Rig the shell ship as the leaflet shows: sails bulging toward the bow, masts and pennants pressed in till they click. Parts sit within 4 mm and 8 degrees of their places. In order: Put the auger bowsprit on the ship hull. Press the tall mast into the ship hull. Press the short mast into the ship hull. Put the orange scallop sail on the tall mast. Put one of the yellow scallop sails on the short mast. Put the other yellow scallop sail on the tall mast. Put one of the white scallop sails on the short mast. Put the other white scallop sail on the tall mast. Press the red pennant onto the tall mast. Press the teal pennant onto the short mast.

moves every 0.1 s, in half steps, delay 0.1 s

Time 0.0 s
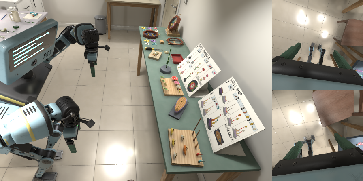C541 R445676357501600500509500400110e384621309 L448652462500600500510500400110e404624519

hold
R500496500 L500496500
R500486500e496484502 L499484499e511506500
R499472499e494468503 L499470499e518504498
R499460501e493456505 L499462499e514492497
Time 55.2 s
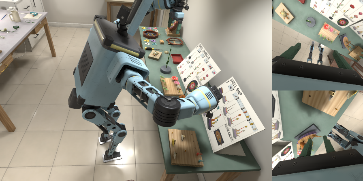C541 R590681415479591536414501450038e533633355 L574614546500600500533500406110e519594586

R462524429499530501500
R456530418496534502500
R454536420497536500500e409598501
R454544420499538501500e404550496
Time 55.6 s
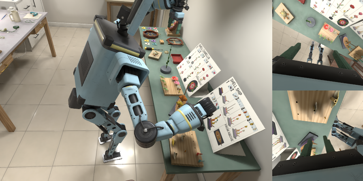C541 R581687399489591540404501472038e515661353 L574614546500600500533500406110e519594586

R456550421499538501500e404528496
R462550429497534500500e412514498
R471546446497528500500e434510501
R483536465500520500500
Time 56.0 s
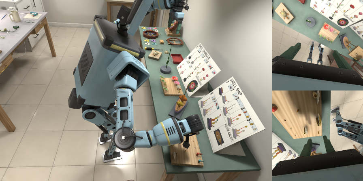C541 R572697384499591542400500498038e496666353 L574614546500600500533500406110e519594586

R494518483500510500500
hold
R500500500
hold
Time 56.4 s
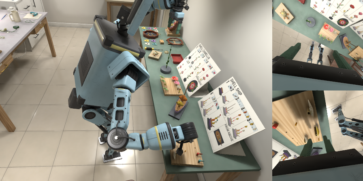C541 R571701380502591542400500505038e494667354 L574614546500600500533500406110e519594586

R500504500
R500516500
R500530503
R500540503
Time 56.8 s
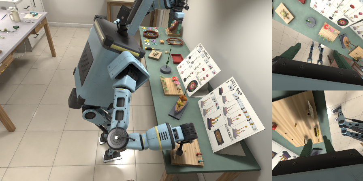C541 R571704381502591541400500505038e493668354 L574614546500600500533500406110e519594586

R500546500
R500540500
R500526500
R499512499
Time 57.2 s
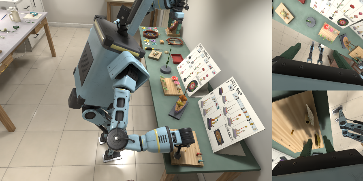C541 R571713381502591541400500505038e493670355 L574614546500600500533500406110e519594586

hold
R500500500
R500500500500500500476
hold
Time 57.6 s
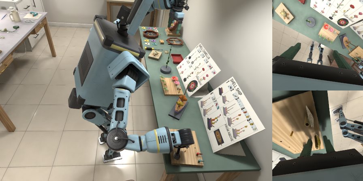C541 R571713381502591541400500505034e492670355 L574614546500600500533500406110e519594586

hold
hold
hold
hold
R500490500499500501496
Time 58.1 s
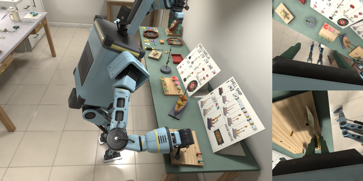C541 R571713381502591541400500505017e492670355 L574614546500600500533500406110e519594586

R500480500
R500470500
R504462504500498500500
R518460525500490500500
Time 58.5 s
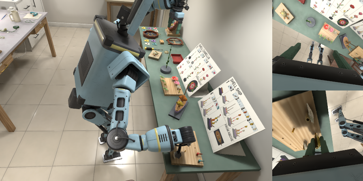C541 R571707381502591541400500504017e494668354 L574614546500600500533500406110e519594586

R535462548501482501500
R547462565501474501500
R550460570501470499500
R550454570501468499500
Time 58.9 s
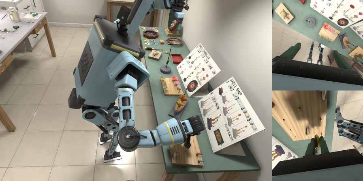C541 R580698394494591541401499486017e509660352 L574614546500600500533500406110e519594586

R547450570501468499500
R545448569500468500500
R543446569501466501500
R540442569503466500500
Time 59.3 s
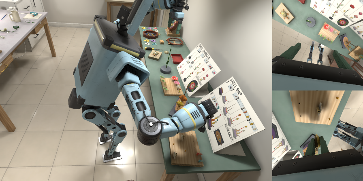C541 R590687409483591538408499462017e530638354 L574614546500600500533500406110e519594586

R537442569501468499500
R534442569501468499500e573404556
R531442572500468500500e569424564
R527444574501468501500
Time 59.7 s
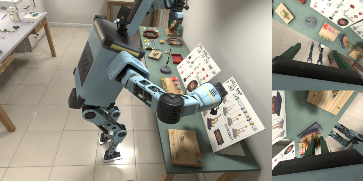C541 R598674425475591533420499440017e547616366 L574614546500600500533500406110e519594586

R524444577501466501500
R520448581501466499500
R515456584501468499500
R508468586500472500500
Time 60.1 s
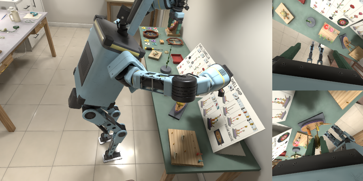C541 R602663442467591526438500422017e559605382 L574614546500600500533500406110e519594586

R504480585500476500500
R500496571500486500500
R498508547
R498508523
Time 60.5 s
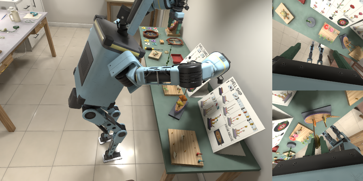C541 R603661458464591521447499415017e565601395 L574614546500600500533500406110e519594586

hold
R500500500
hold
R499500501
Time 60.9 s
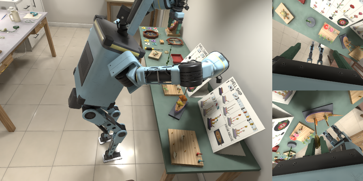C541 R602662459464591522447499415017e565601395 L574614546500600500533500406110e519594586

R490502507
R481504512501498499500
R477506514
R479508514
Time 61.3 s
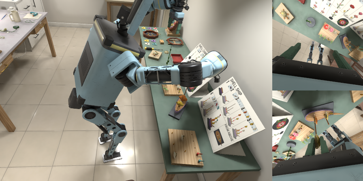C541 R599663461465591522448500415017e565601394 L574614546500600500533500406110e519594586

R488508508
R496508502
R501510499
R500512500
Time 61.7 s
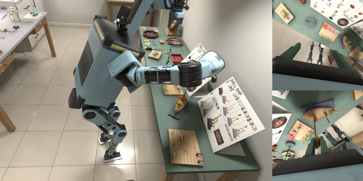C541 R598665462464591522448500415017e565601394 L574614546500600500533500406110e519594586

hold
R500502500
hold
hold
R500516500
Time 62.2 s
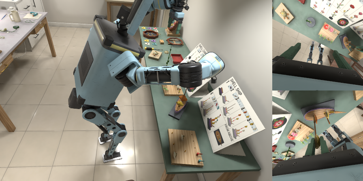C541 R598666462464591522448500415017e565601394 L574614546500600500533500406110e519594586

R500536500
R500554500
R500566500
R500568500
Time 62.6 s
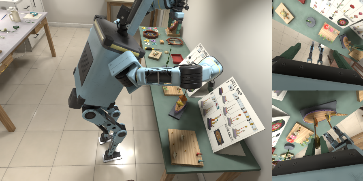C541 R597676462464591522448500415017e567605395 L574614546500600500533500406110e519594586

R500562500
R500548500
R500532500
R500516500
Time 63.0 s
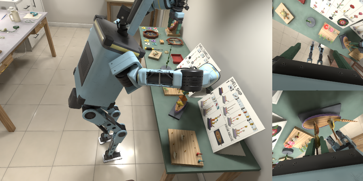C541 R598687462464591522448500415017e569609396 L574614546500600500533500406110e519594586

R500504500500500500521
hold
hold
hold
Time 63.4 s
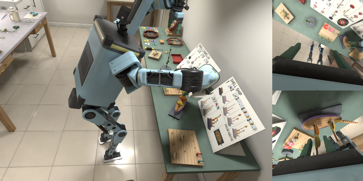C541 R598688462464591522448500415038e569610396 L574614546500600500533500406110e519594586

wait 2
R504486498
R510472495
R512458492
R516448488500502500500
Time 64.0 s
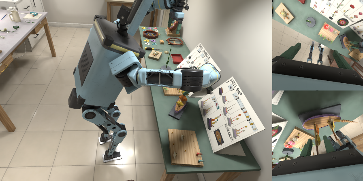C541 R599684461464591522448500415038e568608395 L574614546500600500533500406110e519594586

R527442473500514500500
R536444455500528500500
R524460430500534500500e466502442
R506478413500534500500
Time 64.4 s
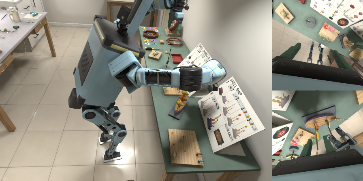C541 R605672454468591527436501423038e563605388 L574614546500600500533500406110e519594586

R488494407500534500500
R479504407500534500500
R472518409499534501500
R471526413499534501500
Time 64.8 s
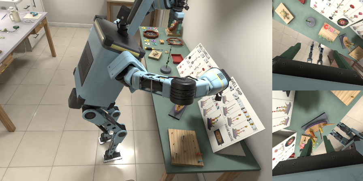C541 R602671433476591535418501442038e549612369 L574614546500600500533500406110e519594586

R468534416499534501500
R468540419500532500500
R471548422500532500500
R473554426499534501500e425628464
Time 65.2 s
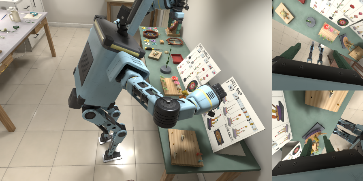C541 R595679415486591540406501465038e533633355 L574614546500600500533500406110e519594586

R473560426499534501500e424624479
R474564427497534500500
R477568433497534500500
R482568440499532501500
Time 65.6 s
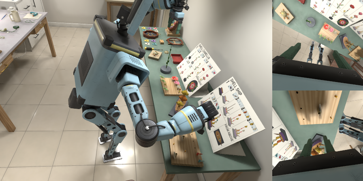C541 R589692399496591542400500491038e517657353 L574614546500600500533500406110e519594586

R487558455500520500500
R493544472500510500500
R497524486
hold
